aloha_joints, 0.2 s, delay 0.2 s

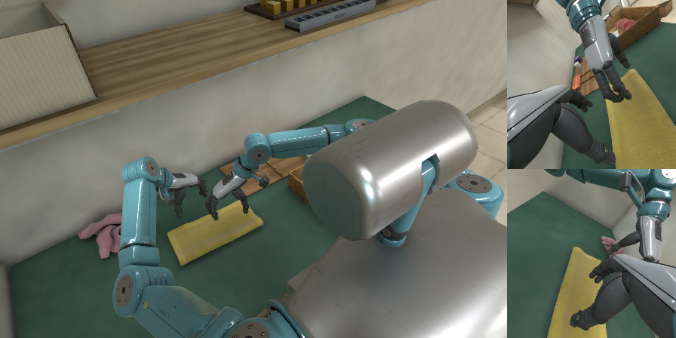R joints 92 15 -86 81 88 -56 1, 526 54 90, -12 1 -99, 43 90 -4, 75, tips 15 2 125, 21 91 125, 4 92 125. L joints 74 23 -42 67 77 -83 -41, 614 136 106, -2 0 -100, -33 95 1, 89, tips 15 5 124, 21 -99 125, 4 -98 125. Torso joints 252. Base. Camera -37 298 794, 64 -38 -66, -55 -83 -6
[1.289, 0.396, -0.740, 1.168, 1.335, -1.455, -0.714, 0.92, 0.015, 0.005, 0.124, 0.021, -0.099, 0.125, 0.004, -0.098, 0.125, 1.598, 0.264, -1.500, 1.414, 1.527, -0.972, 0.025, 0.78, 0.015, 0.002, 0.125, 0.021, 0.091, 0.125, 0.004, 0.092, 0.125, 0.252, 0.000, 0.000, 0.000]

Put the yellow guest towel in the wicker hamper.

[1.325, 0.308, -0.731, 0.996, 1.435, -1.513, -1.019, 1.00, 0.015, 0.009, 0.124, 0.021, -0.102, 0.125, 0.004, -0.103, 0.125, 1.561, 0.181, -1.490, 1.352, 1.557, -0.966, -0.227, 0.80, 0.015, 0.001, 0.125, 0.021, 0.093, 0.125, 0.004, 0.093, 0.125, 0.252, 0.000, 0.000, 0.000]
